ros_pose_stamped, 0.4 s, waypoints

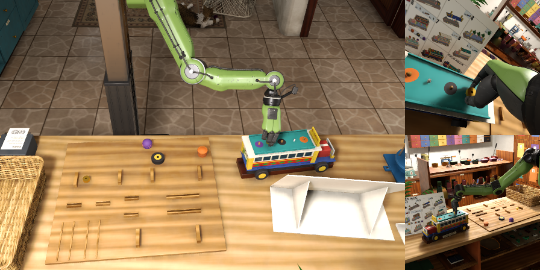R 480 -551 166, 0 5 -100, -14 -99 -5, 13, tips 16 27 125, 15 67 126, 6 45 69, -10 42 61. Base. Camera 105 -1492 1172, 9 69 -72, 100 -8 4
pose: {position: {x: 0.4800, y: -0.5514, z: 0.1657}, orientation: {x: -0.997, y: 0.070, z: 0.003, w: 0.023}}
gripper: {position: 0.0134}
thumb: {thumb_x: 0.0160, thumb_y: 0.0273, thumb_z: 0.1246}
index: {index_x: 0.0148, index_y: 0.0665, index_z: 0.1259}
middle: {middle_x: 0.0062, middle_y: 0.0449, middle_z: 0.0691}
ring: {ring_x: -0.0100, ring_y: 0.0419, ring_z: 0.0615}
base: {forward: 0.0000, left: 0.0000, turn_left: 0.000}

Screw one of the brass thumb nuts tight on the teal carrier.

pose: {position: {x: 0.4800, y: -0.5512, z: 0.1657}, orientation: {x: -0.997, y: 0.071, z: 0.003, w: 0.023}}
gripper: {position: 0.0086}
thumb: {thumb_x: -0.0010, thumb_y: 0.0315, thumb_z: 0.1240}
index: {index_x: 0.0302, index_y: 0.0624, index_z: 0.1255}
middle: {middle_x: 0.0061, middle_y: 0.0448, middle_z: 0.0687}
ring: {ring_x: -0.0099, ring_y: 0.0419, ring_z: 0.0611}
base: {forward: 0.0001, left: 0.0000, turn_left: 0.000}
